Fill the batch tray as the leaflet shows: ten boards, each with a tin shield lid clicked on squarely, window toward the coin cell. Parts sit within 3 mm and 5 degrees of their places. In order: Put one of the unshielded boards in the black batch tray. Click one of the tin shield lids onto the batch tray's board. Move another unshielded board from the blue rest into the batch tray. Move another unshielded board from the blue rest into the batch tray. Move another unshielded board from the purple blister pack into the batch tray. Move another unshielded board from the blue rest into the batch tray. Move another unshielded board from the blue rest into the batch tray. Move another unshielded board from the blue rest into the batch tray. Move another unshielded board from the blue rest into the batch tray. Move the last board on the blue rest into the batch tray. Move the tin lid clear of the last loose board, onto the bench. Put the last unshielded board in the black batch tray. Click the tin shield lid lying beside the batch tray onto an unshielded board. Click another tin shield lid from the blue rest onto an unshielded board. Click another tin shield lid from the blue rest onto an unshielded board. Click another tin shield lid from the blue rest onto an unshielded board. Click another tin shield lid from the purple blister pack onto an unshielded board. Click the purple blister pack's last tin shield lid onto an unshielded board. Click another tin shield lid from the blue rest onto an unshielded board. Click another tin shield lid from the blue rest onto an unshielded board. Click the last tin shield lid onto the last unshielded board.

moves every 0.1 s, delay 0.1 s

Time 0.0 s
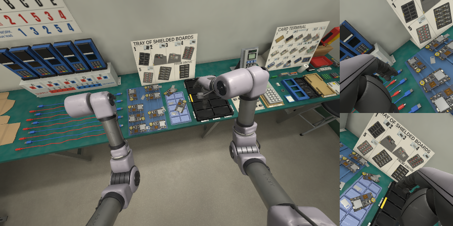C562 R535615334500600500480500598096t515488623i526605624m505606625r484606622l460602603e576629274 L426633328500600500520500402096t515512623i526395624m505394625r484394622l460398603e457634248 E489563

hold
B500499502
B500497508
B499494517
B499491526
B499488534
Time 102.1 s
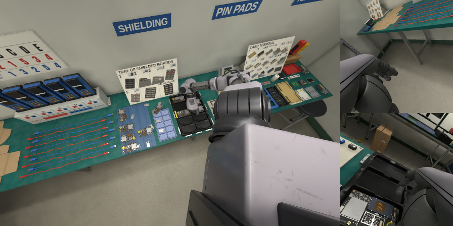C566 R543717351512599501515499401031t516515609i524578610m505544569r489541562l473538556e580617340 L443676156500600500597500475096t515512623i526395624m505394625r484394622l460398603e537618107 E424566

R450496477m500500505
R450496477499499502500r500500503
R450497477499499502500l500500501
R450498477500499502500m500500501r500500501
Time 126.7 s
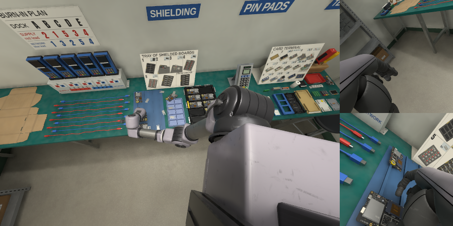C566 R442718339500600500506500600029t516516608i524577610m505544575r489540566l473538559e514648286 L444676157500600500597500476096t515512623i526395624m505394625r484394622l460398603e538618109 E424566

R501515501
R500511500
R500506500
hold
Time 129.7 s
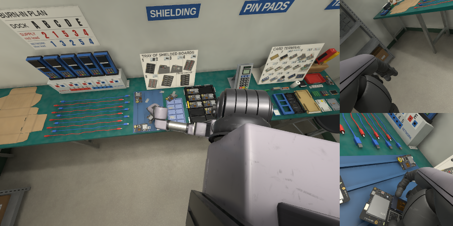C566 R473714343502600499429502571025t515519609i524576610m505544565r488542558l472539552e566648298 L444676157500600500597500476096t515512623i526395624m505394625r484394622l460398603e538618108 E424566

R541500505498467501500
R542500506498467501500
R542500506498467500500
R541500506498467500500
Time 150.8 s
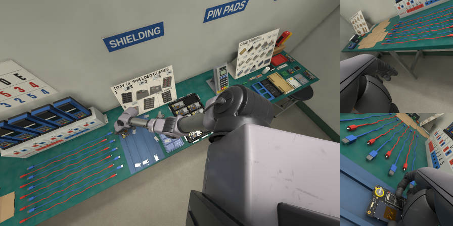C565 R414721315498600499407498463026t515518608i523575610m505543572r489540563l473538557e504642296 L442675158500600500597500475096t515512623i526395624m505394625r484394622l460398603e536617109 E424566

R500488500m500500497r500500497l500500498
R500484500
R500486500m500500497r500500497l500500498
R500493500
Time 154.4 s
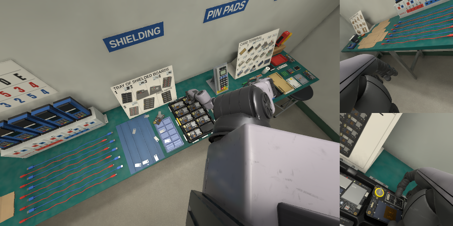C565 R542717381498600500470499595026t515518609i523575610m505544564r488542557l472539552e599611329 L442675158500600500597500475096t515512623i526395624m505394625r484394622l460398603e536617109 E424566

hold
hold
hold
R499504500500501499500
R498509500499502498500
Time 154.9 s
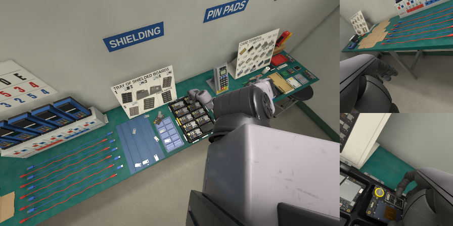C565 R544718381499600501471499596026t515518609i523575610m505544564r488542557l472539552e599612328 L442675158500600500597500475096t515512623i526395624m505394625r484394622l460398603e536617109 E424566

R498511499
R500509499499500500500t501504499i500497500
R501505500499500500500t500501500i500499500
Rt500500502i500500499
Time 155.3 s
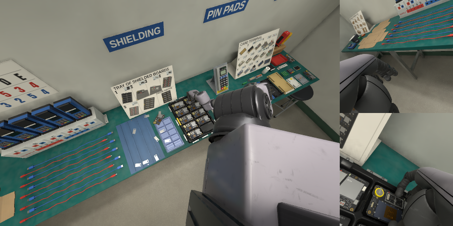C565 R543721381500600499472501596026t516518607i523575610m505544564r488542557l472539552e598615326 L443675158500600500597500475096t515512623i526395624m505394625r484394622l460398603e536617109 E424566

Rt499499502i500501500
Rt499498502i500501500
Ri500502500
Rt499497502i500503501
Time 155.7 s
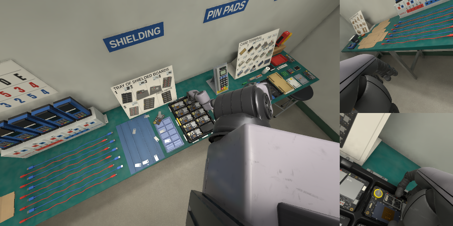C565 R543721381500600498472502596028t515517608i524576610m505544564r488542557l472539552e598615326 L442675158500600500597500475096t515512623i526395624m505394625r484394622l460398603e536617109 E424566

Rt499496502
Ri500503502
R501502499t499495503i500504502
R499495498501499500500t500495502
R495488497501497500500t500501501i500501500m500499510r500498509l501498507
R483486493502491499500t501508499i500494498
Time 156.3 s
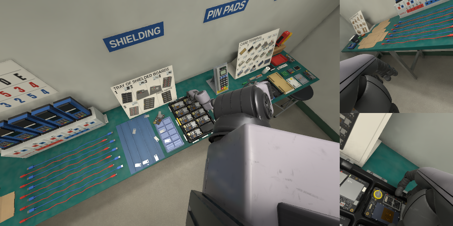C565 R542719380500600499471501596032t515514610i524579611m505544566r488541559l473539554e599613328 L442675158500600500597500475096t515512623i526395624m505394625r484394622l460398603e536617109 E424566

R472487488502486499500t500512499i499490498m500500508
R466491485502483499500t500509499i499489499
R465495485502482498500t501510497i500492497m500500499r500501499l500500499
R463496485502481498500t500496500i500499500m500500501r500501500l500500501
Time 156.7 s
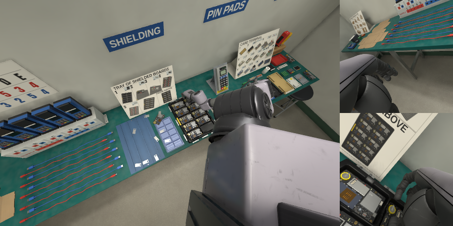C565 R529714375502600502449499586013t516527608i523567609m505544574r489540566l473537559e597614327 L443675158500600500597500475096t515512623i526395624m505394625r484394622l460398603e536617109 E424566

R464497485502481498500t500497501i500499501l500500501
R466497485501482498500t500498501m500500501r500500501
R464498485501482498500t500503500
R464498485502482498500t501509497i499491496m500500498r500500499l500500499
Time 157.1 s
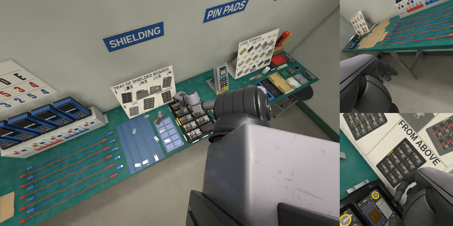C565 R513713369505600506427499569014t516525609i523566610m505543575r489540566l473537560e593622324 L442675158500600500597500475096t515512623i526395624m505394625r484394622l460398603e536617109 E424566

R465499485501482498500t500501500i500500499m500500499r500499500l500500499
R466499485501482497500i500502501
R465499486501482497500m500500501
R465500485501481497500l500500501
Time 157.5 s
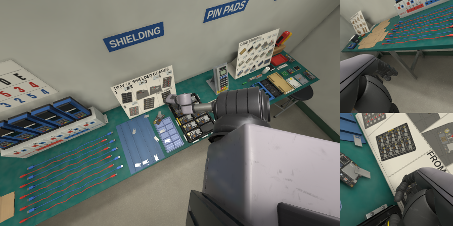C565 R498713363506599509412501547012t516527608i523566610m505543574r489540566l473537559e585630320 L442675158500600500597500475096t515512623i526395624m505394625r484394622l460398603e536617109 E424566

R464501485501481497500
R465502485501482496500
R467503486501483496500
R475504490500487497500
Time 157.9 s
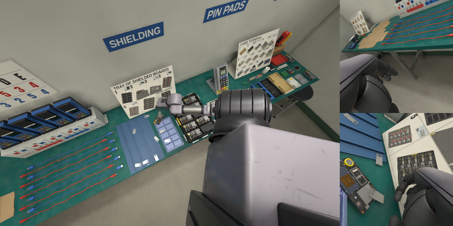C565 R483714357509599513403506522013t516527609i523566610m505543574r489540566l473537560e574639316 L442675158500600500597500475096t515512623i526395624m505394625r484394622l460398603e536617109 E424566

R483505493500491498500
R492503496500495499500
R497501499
hold
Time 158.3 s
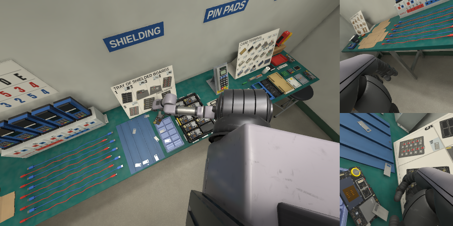C565 R479715355509599513401508514013t516527609i523566610m505543574r489540566l473537560e569641315 L442675158500600500597500475096t515512623i526395624m505394625r484394622l460398603e536617109 E424566

hold
hold
hold
R501506498
R502512496
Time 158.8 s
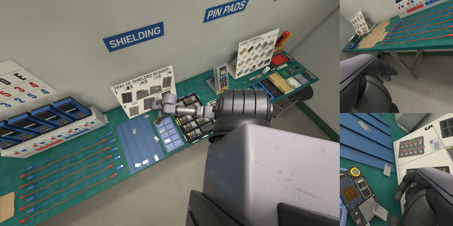C565 R479715355509599513401507514013t516527609i523566610m505543574r489540566l473537560e568641314 L442675158500600500597500475096t515512623i526395624m505394625r484394622l460398603e536617109 E424566

R502515495
R502516496
R502514499500500499500
R501509500
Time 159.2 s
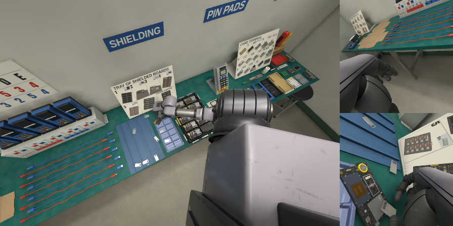C565 R480722353510599513401508514013t516527609i523566610m505543574r489540566l473537560e566643311 L442675158500600500597500475096t515512623i526395624m505394625r484394622l460398603e536617109 E424566

R500504500
hold
hold
Rt500503500i500498500
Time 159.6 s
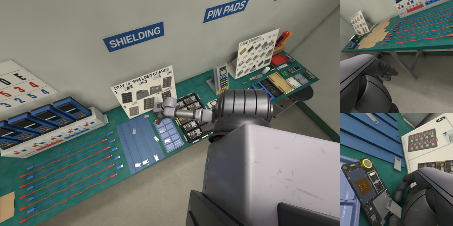C565 R480724353510599513401508514013t516527609i523566610m505543574r489540566l473537560e566644311 L442675158500600500597500475096t515512623i526395624m505394625r484394622l460398603e536617109 E424566

Rt500506500i500495500
Ri500495500
Ri500495500
Ri500495500
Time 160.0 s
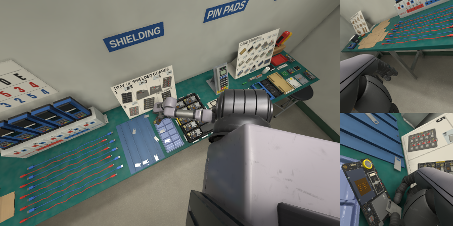C565 R480723353510599513401508514005t516532609i522561610m505543574r489540566l473537560e566644311 L442675158500600500597500475096t515512623i526395624m505394625r484394622l460398603e536617109 E424566

Rt500498499i500498499
Rt501501498i500497497m500500498r500501498l500500498
Rt501503498m500500497r500500497l500500497
R500499500t501505499i500496499m500500497r500500497
R499495500m500500497r500500497l500500497
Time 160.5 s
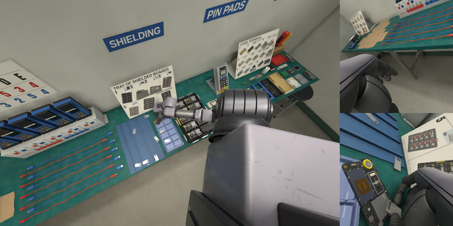C565 R480724353510599513401508514006t516530608i522559609m505544572r489540564l473537558e566644311 L442675158500600500597500475096t515512623i526395624m505394625r484394622l460398603e536617109 E424566

R499491500m500500497r500500497
R499486499t500505498m500500497r500500497l500500498
R500484499m500500497r500500497l500501498
R500489499
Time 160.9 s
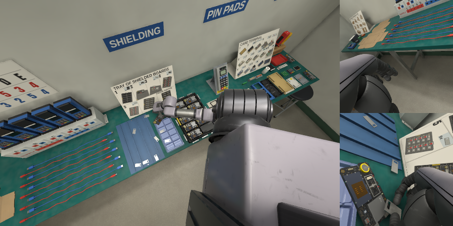C565 R479719353510599513401508514006t516531609i522559610m505544568r489540560l473537555e568642312 L442675158500600500597500475096t515512623i526395624m505394625r484394622l460398603e536617109 E424566

Rm500500497r500501498l500501498
hold
hold
R503497500500503500500m500501499r500501499l500501499
